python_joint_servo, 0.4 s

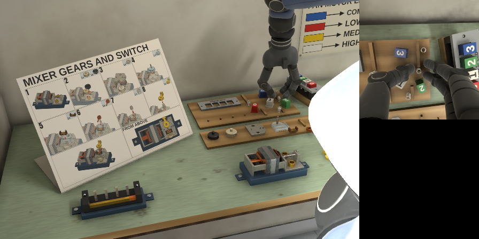R joints 30 132 -51 104 -67 20 -123, 278 -943 38, -1 -18 -98, -91 -41 8, 18, tips 0 -21 177, 15 19 178, -15 19 178. Torso joints 360. Base. Camera 184 333 662, 29 -82 -50, -95 -31 -5
arm.servo_j([0.531, 2.298, -0.894, 1.813, -1.177, 0.354, -2.141])
arm.gripper.move(0.018)
arm.move_thumb(0.000, -0.021, 0.177)
arm.move_index(0.015, 0.019, 0.178)
arm.move_middle(-0.015, 0.019, 0.178)
torso.move(0.360)
base.move(0.000, 0.000, 0.000)

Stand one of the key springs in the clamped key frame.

arm.servo_j([0.532, 2.294, -0.896, 1.817, -1.173, 0.348, -2.136])
arm.move_thumb(0.000, -0.022, 0.177)
arm.move_middle(-0.015, 0.020, 0.178)
